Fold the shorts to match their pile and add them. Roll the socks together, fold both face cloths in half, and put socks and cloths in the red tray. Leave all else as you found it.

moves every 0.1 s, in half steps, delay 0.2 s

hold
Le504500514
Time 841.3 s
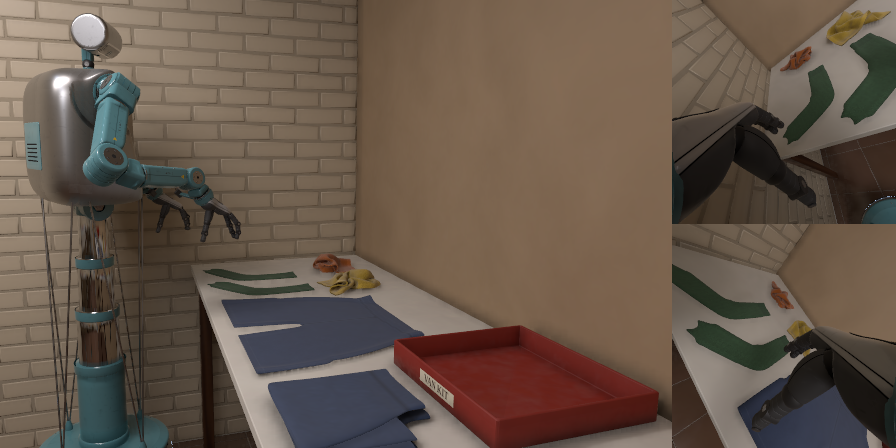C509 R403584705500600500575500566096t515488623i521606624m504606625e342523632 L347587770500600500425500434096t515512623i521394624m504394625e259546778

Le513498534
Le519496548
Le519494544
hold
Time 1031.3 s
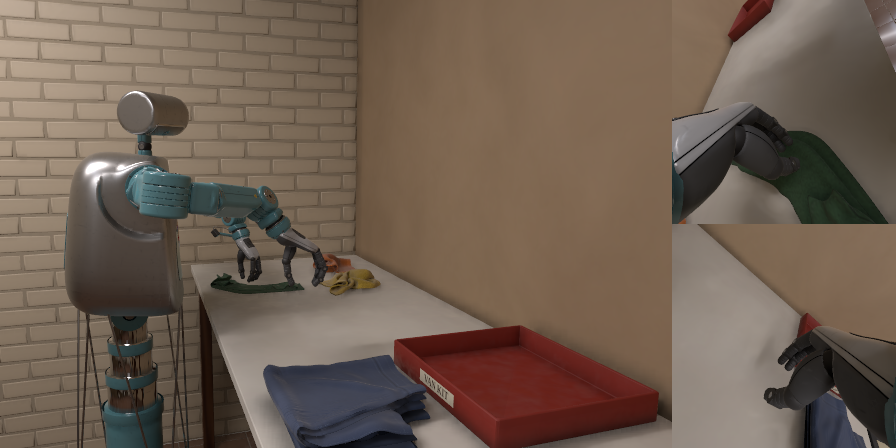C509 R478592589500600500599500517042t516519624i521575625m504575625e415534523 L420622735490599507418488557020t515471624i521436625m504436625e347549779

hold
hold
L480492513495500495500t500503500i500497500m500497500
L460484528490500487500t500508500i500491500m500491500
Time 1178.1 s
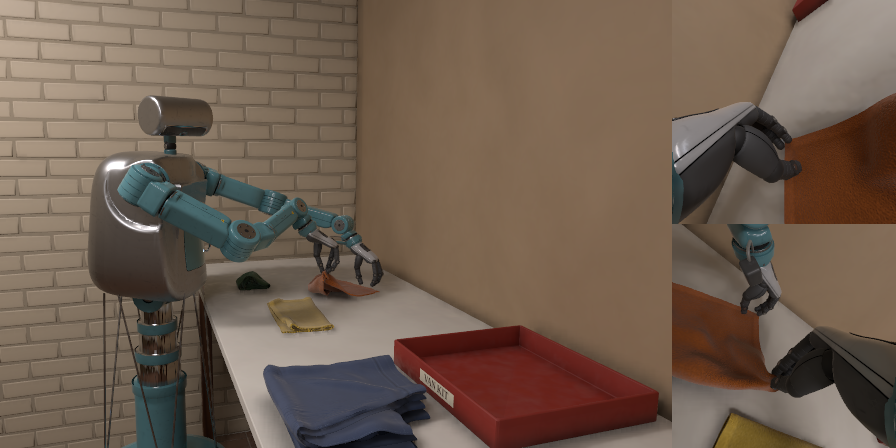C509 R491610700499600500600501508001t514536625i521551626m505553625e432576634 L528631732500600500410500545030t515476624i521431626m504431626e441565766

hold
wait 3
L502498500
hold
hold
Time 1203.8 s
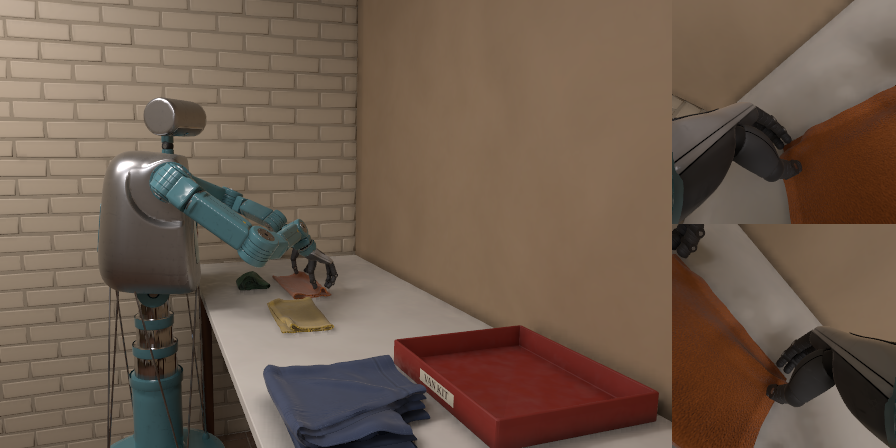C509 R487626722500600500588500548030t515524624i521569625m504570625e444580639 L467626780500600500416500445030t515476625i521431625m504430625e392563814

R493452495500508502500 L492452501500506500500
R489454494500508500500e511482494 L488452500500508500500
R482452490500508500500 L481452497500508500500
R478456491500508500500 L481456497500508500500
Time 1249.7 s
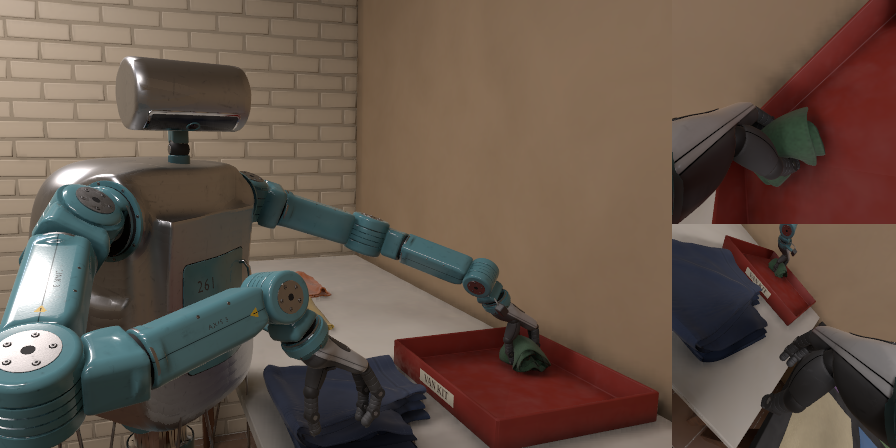C509 R499605435500600500588500547060t515510624i521584626m504584625e426565373 L606631560500600500405500468022t515471625i521434625m504435625e516561576

L498504498
hold
hold
hold
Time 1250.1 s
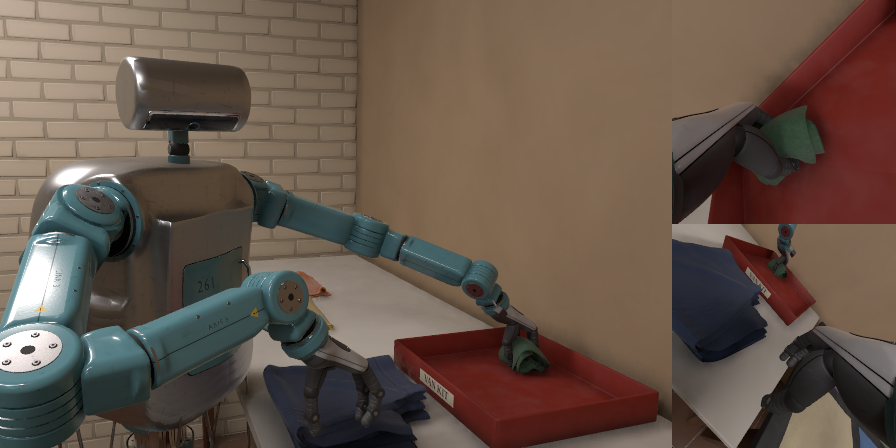C509 R499605435500600500588500547060t515510624i521584626m504584625e426565373 L605632560500600500405500468021t515471625i521434625m504435625e516562576

hold
Lt501499500
Lt500508501i500493501m500492501
Lt500524502i500477502m500481502
Lt500533500i500469500m500468500
Lt501527498i500471498m500472499
Li500479496m500476497
Lt500506499i500491498m500484497
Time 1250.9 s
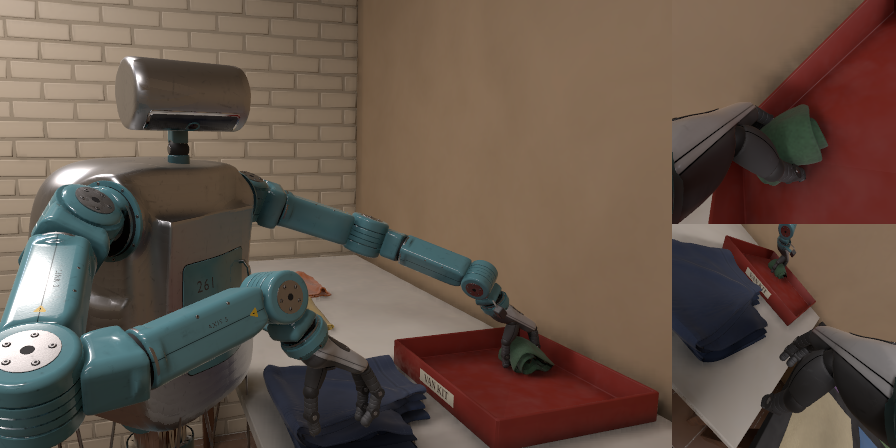C509 R499605434500600500588500547060t515510624i521584626m504584625e426565373 L605632559500600500405500468071t515497626i521409627m504412626e516562576

Li499500500m500489498
Li500504501m500496499
Lm500505501
Lm500507502
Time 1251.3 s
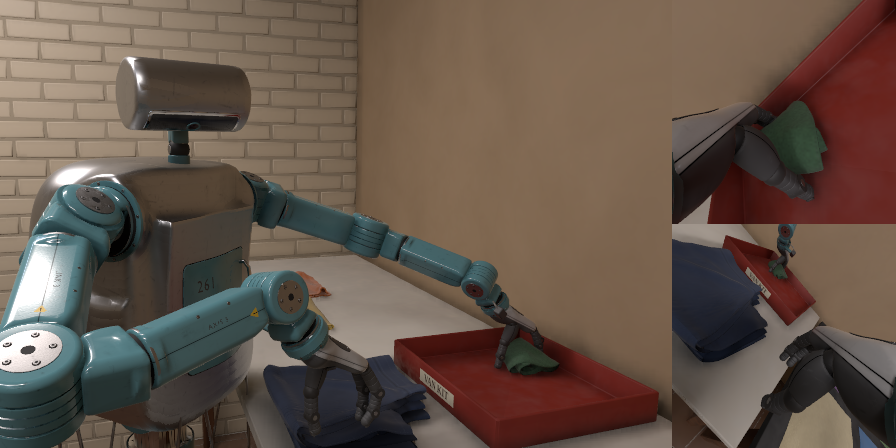C509 R499605435500600500588500547060t515510624i521584626m504584625e426565373 L605632560500600500405500468096t515507625i521397625m504392623e516562576

Lm500507502
hold
hold
hold
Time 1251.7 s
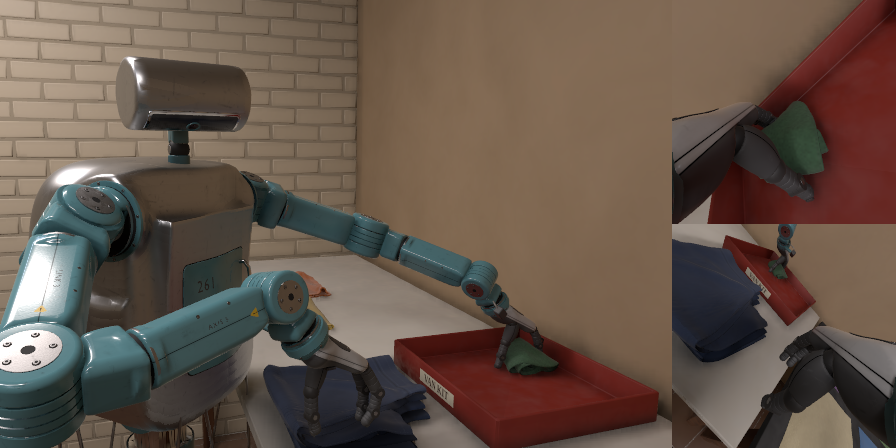C509 R499605435500600500588500547060t515510624i521584626m504584625e426565373 L605632560500600500405500468093t515507625i521399625m504398625e516562576

hold
Lm500502500
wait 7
Lm499500500
hold
hold
hold
hold
hold
Lm501500501
hold
hold
hold
L500498500
L502476500m500500499
L504452501
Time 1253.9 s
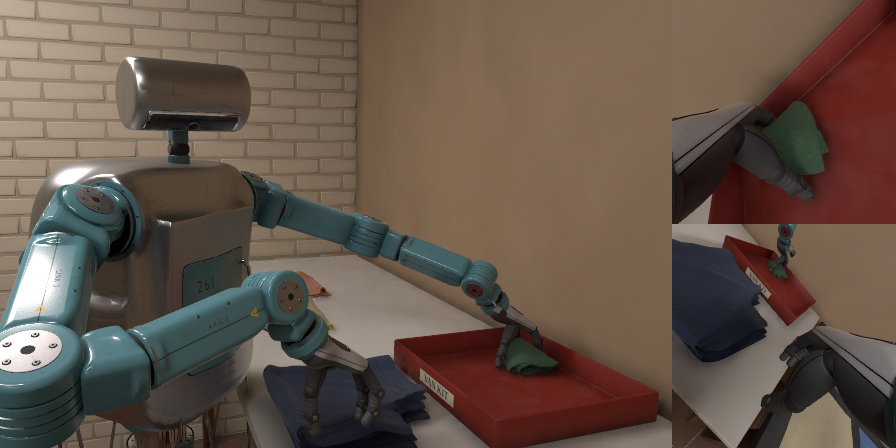C509 R499605435500600500588500547060t515510624i521584626m504584625e426565373 L605632560500600500405500468092t515507625i521399625m504400626e516562576

L502438502
L498438500e500466524
L493438497502500500500
L491440493
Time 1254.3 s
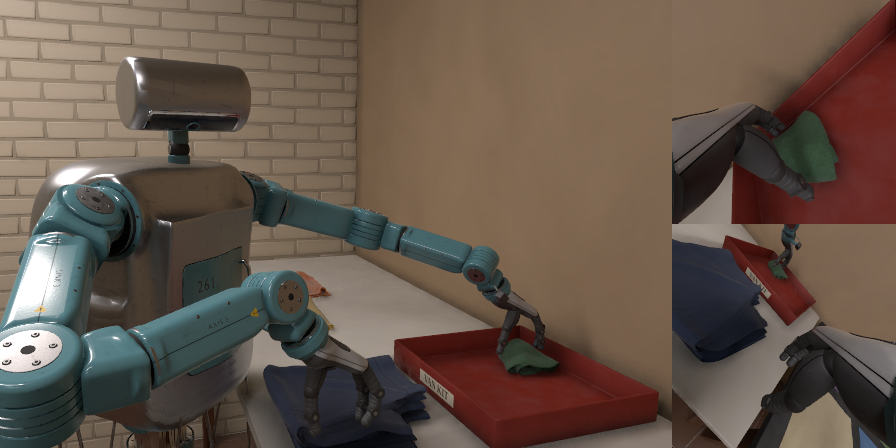C509 R499605435500600500588500547060t515510624i521584626m504584625e426565373 L606620560500600500405500468092t515507625i521399625m504400625e516556581

L487446492500502500500
L482454489498506500500
L475462481500508500500
L470466476500510500500
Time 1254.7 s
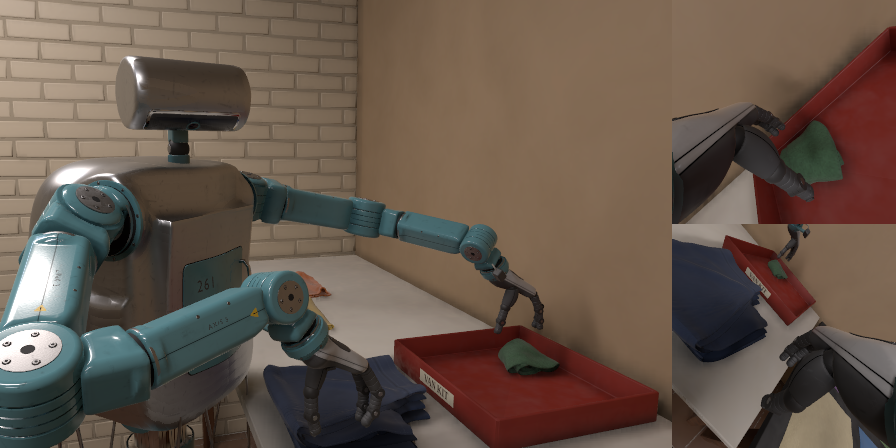C509 R499605435500600500588500547060t515510624i521584626m504584625e426565373 L602608557501600500404501471092t515507625i521399625m504400625e515551586

L465468467500510500500
L458474460500510502500
L451480455500510502500
L451486455500510500500e494492513
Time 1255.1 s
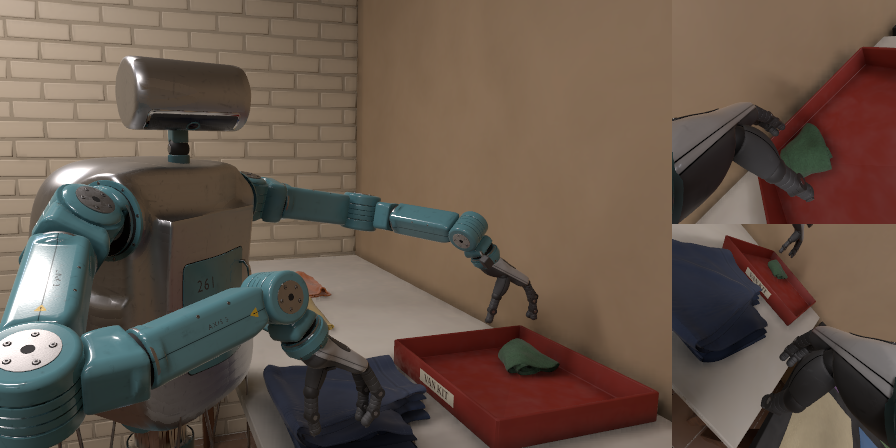C509 R499605435500600500588500547060t515510624i521584626m504584625e426565373 L594601550501600501402501478092t515507625i521399625m504400625e513549591

L469492470e495494509
L488498490498502502500e500494502
hold
hold
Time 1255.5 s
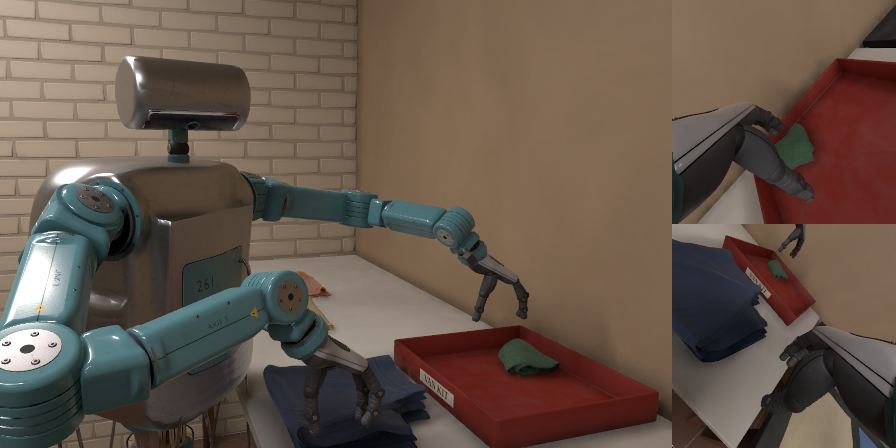C509 R499605435500600500588500547060t515510624i521584626m504584625e426565373 L588600545500600500402500482092t515507625i521399625m504400625e512548593

R516498500500514500500t500504500i500498500m500497500 L479502467500508500500t500499500i500504500m500503500
R534496497500526500500t500506500i500492500m500495500 L456502434500518500500t500493499i500510500m500509500
R542496496500532500500i500490500m500495500 L448504421500520500500t500490499i500513500m500513500
R540496496500532500500t500505500i500495500m500495500 L448504421500520500500t500490499i500512500m500512500
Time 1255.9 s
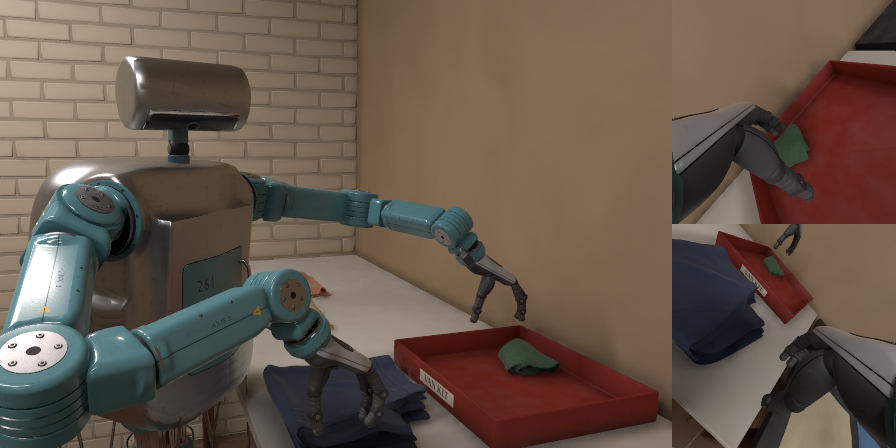C509 R504604434500600500593500536052t515514624i521580626m504581625e429566374 L582600536501600500401501490081t515502625i521406625m504406625e513548592

R540496498500532498500t500504500i500497500m500495500 L446504421500520500500t500489500i500513500m500512500
R540498498500532498500t500504500m500495500 L446504421500520502500t500487500i500513500m500512500e513502476
R540498498500532500500i500496500m500499500 L446504421500520502500t500488500i500505500m500510500e514500472
R540496498498530500500t501509499i500493499m500497499 L448502423500520500500t500490500i500505500m500505500
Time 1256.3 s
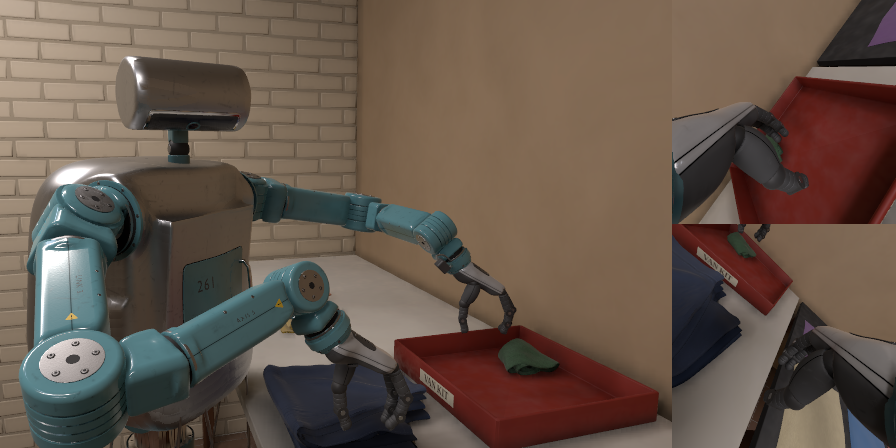C509 R511604434500600501599500516043t515518624i521575626m504576625e436569378 L572601521500600500400500502055t515490624i521421625m504419625e515550588

R540496498498530500500t500501500i501500500m500499500 L446502423500520500500t500497500m500503500
R540496498500532500500t500499500i500502500 L446504423500520502500t500497500
R540496496500532498500 L446504421500520502500t501497500i500503500m500502500
R540496496500532498500 L448504421500520500500t500499500i500501500m500501500e515506451
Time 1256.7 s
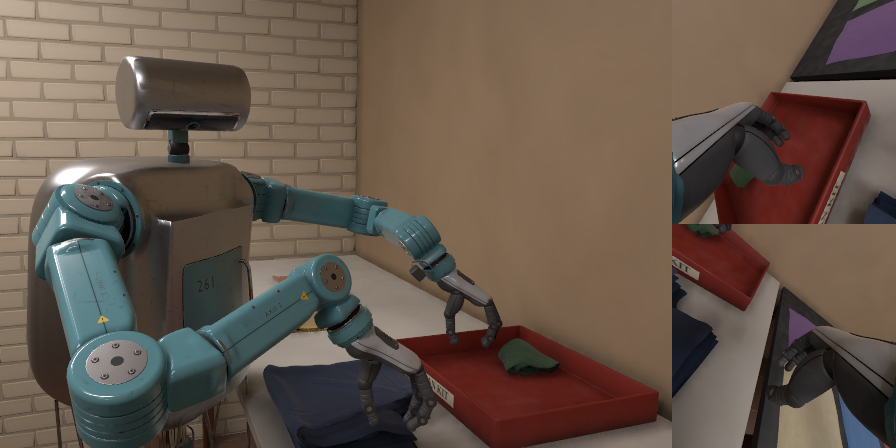C509 R520603433499600500600501493037t515521624i521573625m504574625e445571384 L561602505500600501402500517042t515482624i521425625m504425625e518551580

R540498498500532500500 L446504421498520500500t500496500i500503500m500502500e513504450
R538498498498528500500 L451502428498518500500t500501500i500499500m500499500e511504452
R522496499498518498500 L469502456t500501500m500499500
L489500483500504500500
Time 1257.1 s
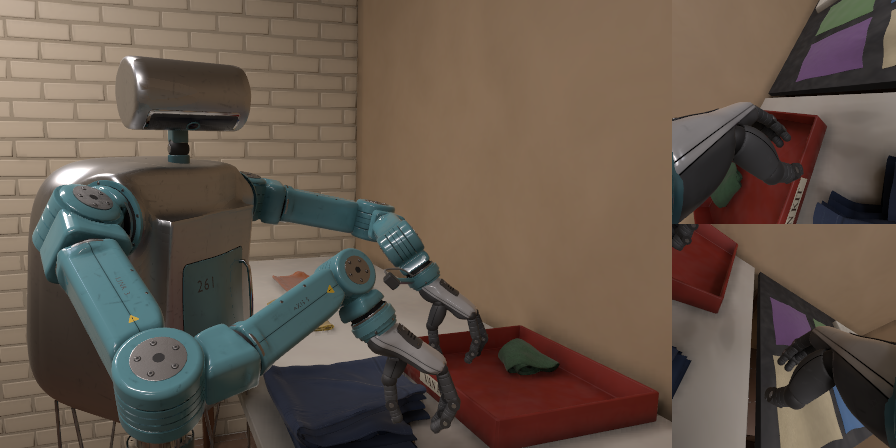C509 R529602433500600500595500469039t515520624i521574625m504574625e453572391 L549603487500600500405500532038t515480624i521427625m504426625e520553570

R500500500
hold
B499501501
B494504509
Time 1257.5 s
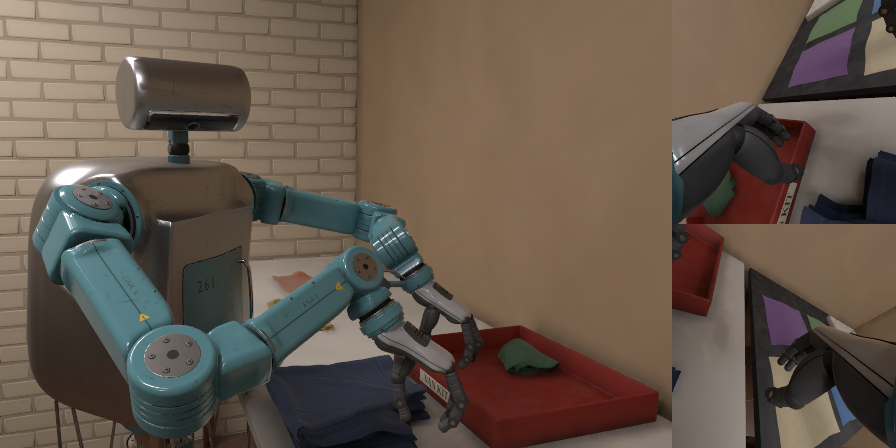C509 R530602432500600500594500467039t515520624i521574625m504574625e454572392 L548602486500600500406500533040t515481624i521426625m504426625e521553568

B483510523
B471517539
B461523552
B455526561
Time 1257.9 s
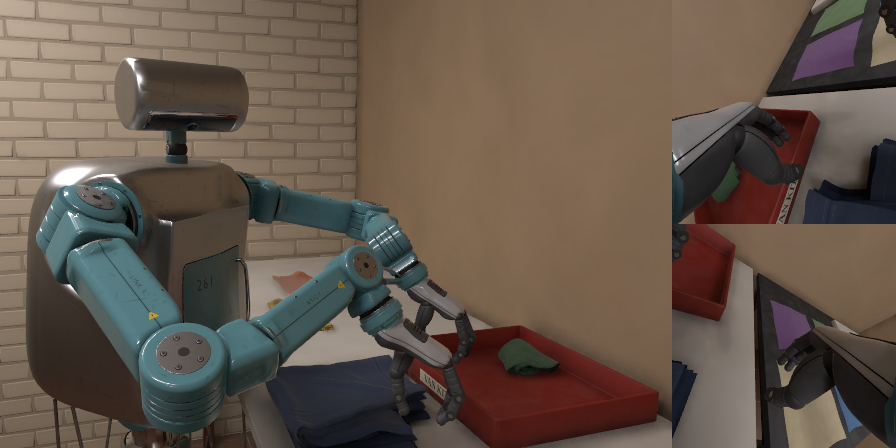C509 R529603446500600500596500474039t515520624i521574625m504574625e456572401 L544603501500600500404500526040t515481624i521426625m504425625e511553581

R498498500500500500500 B451528565
B451528566
B454526562
B460522554
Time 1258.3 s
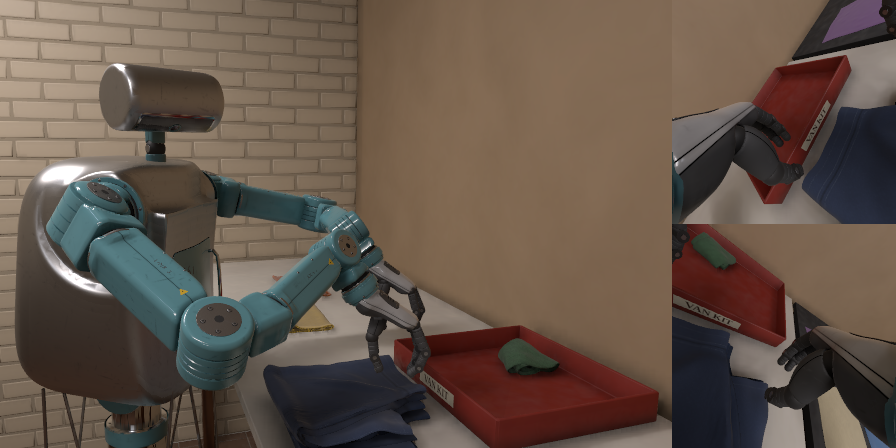C509 R521602488500600500600500493039t515520624i521574625m504574625e459572429 L525602545500600500400500507040t515481624i521426625m504425625e477553617

B469517542
R503502495 L501502496 B480511527
B492505512
B499505503
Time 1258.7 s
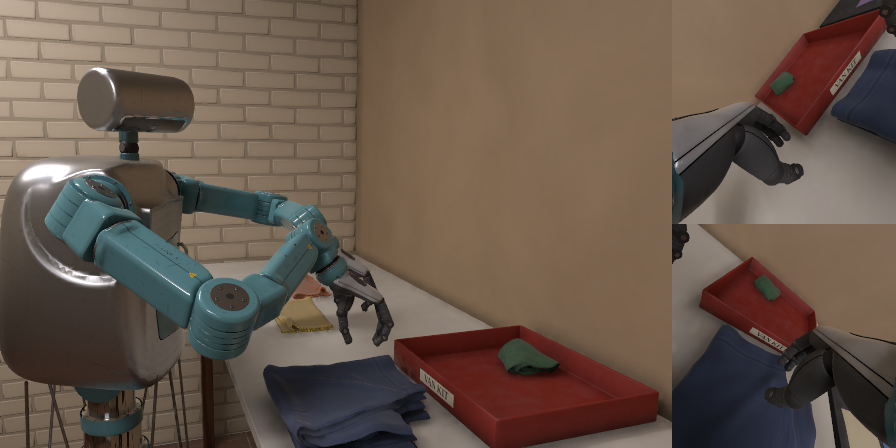C509 R510602515500600500600500507039t515520624i521574625m504574625e457572448 L506602572501600500400501493040t515481624i521426625m504425625e449553637

B501512502
B499523505
B497534509
B495542512
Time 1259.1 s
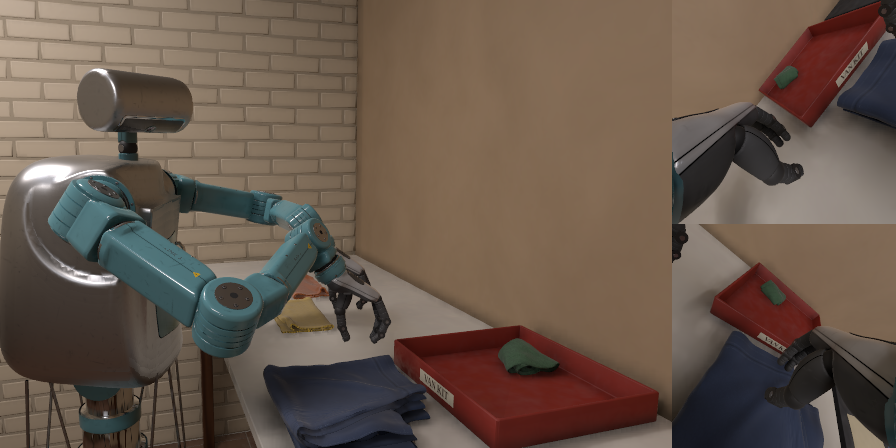C509 R510602524500600500600500509039t515520624i521574625m504574625e457572454 L505603581500600500400500492040t515481624i521426625m504425625e447553643

B495549514
B494555516
B493560517
B493563518
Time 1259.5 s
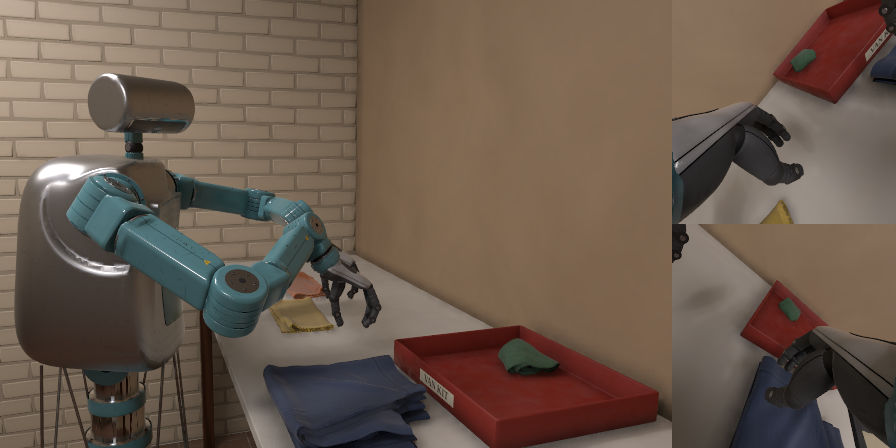C509 R507602548500600500599500512039t515520624i521574625m504574625e457572479 L500603605500600500401500488040t515481624i521426625m504425625e439553667

B493565518
B493565519
B494564518
B494561517
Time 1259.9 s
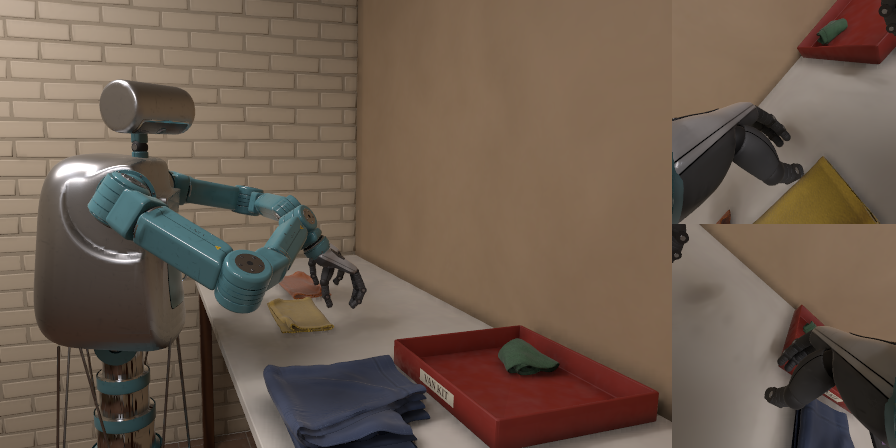C509 R500602585500600500598500518039t515520624i521574625m504574625e454572512 L490603641500600500402500482040t515481624i521426625m504425625e425553699

B494557516
B494552515
B495545513
B497537511
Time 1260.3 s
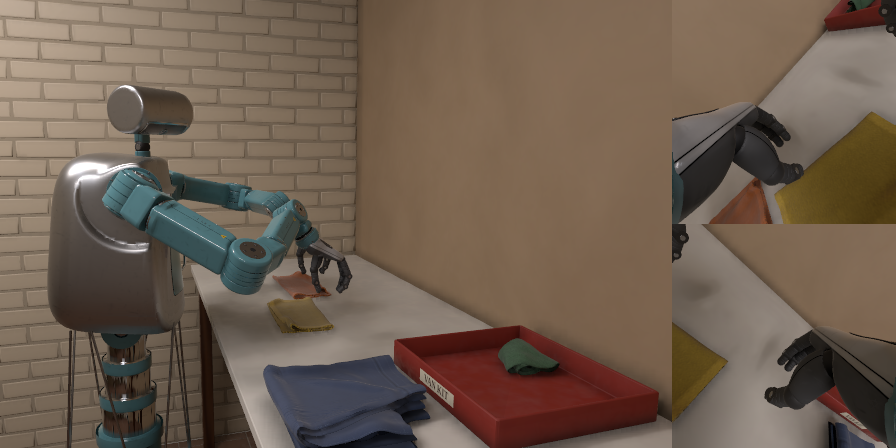C509 R492602617500600500597500523039t515520624i521574625m504574625e451572542 L479603673500600500403500477040t515481624i521426625m504425625e412553727

B498529508
B498520505
B499510503
hold
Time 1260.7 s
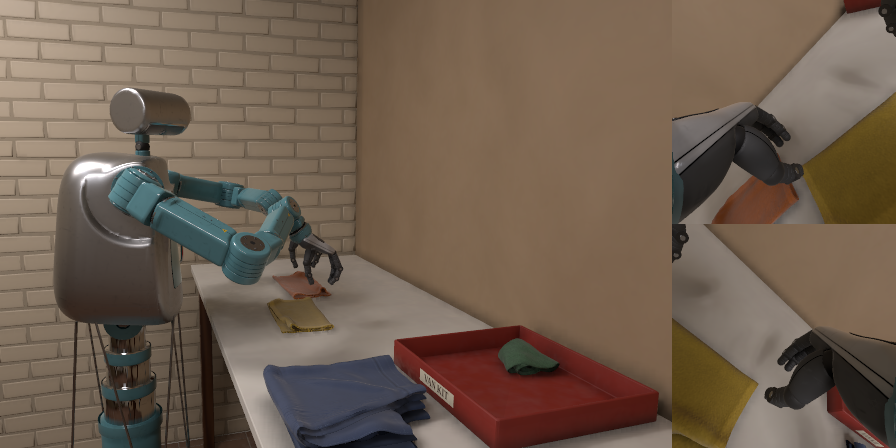C509 R488602634500600500597500526039t515520624i521574625m504574625e448572558 L473603689500600500403500475040t515481624i521426625m504425625e405553741

hold
hold
hold
R500504502 L500504502
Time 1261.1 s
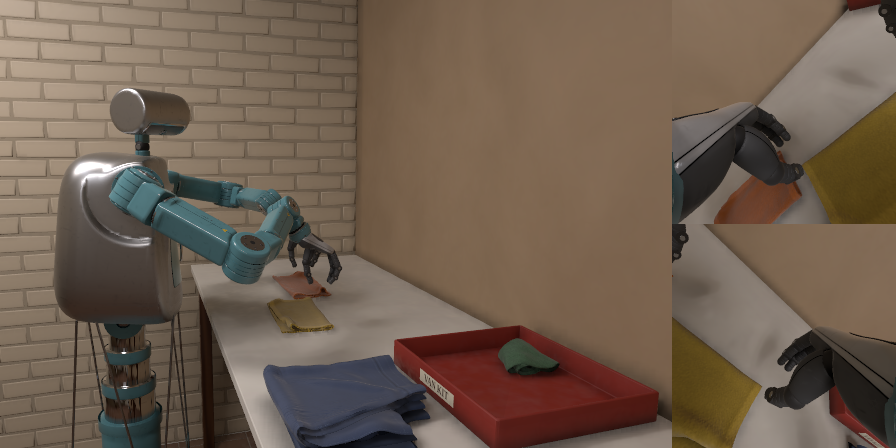C509 R488602634500600500597500526039t515520624i521574625m504574625e448572558 L473603689500600500403500474040t515481624i521426625m504425625e405553742

R507528503 L505528503
R511554506 L509552505
R509566509 L509566507
R509566507 L509568507
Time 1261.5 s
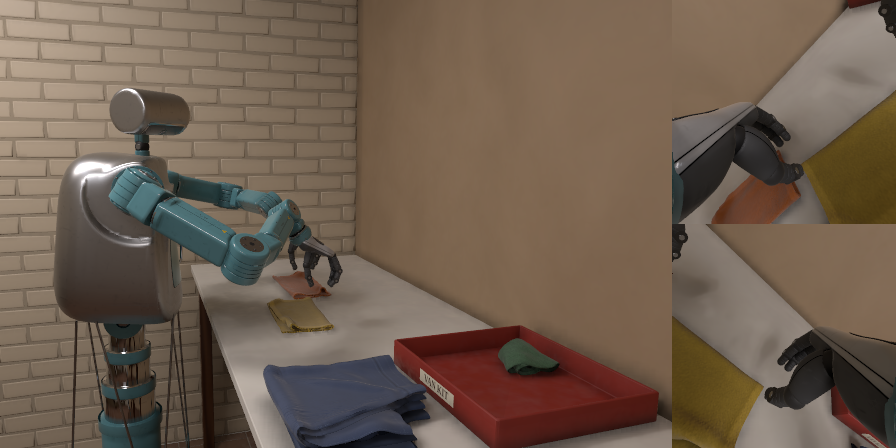C509 R489608635500600500597500526039t515520624i521574625m504574625e447574559 L474608690500600500403500474040t515481624i521426625m504425625e404556741

R507566503 L505568505
R504568501 L503566504e497526490
R502568502 L502566502e498526488
R500564500 L502562500e498526488
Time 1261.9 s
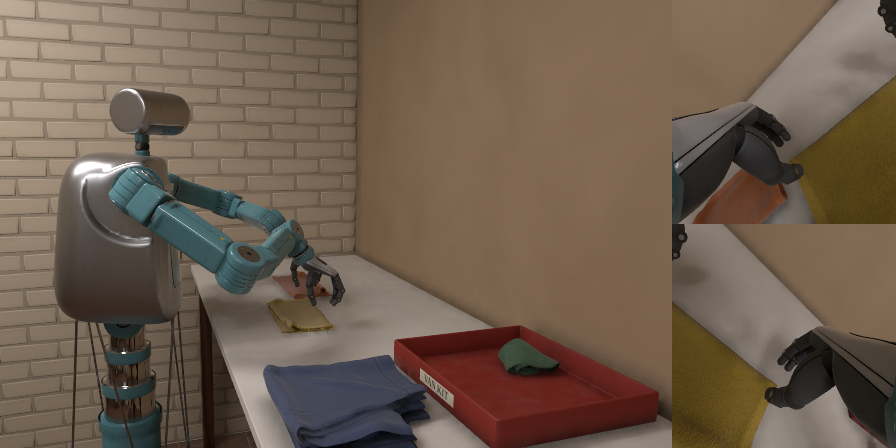C509 R490622636500600500597500526039t515520624i521574625m504574625e444580560 L475622691500600500403500474040t515481624i521426625m504425625e403562739

R500540500 L500540500
R500512500 L500514500
hold
R500500500
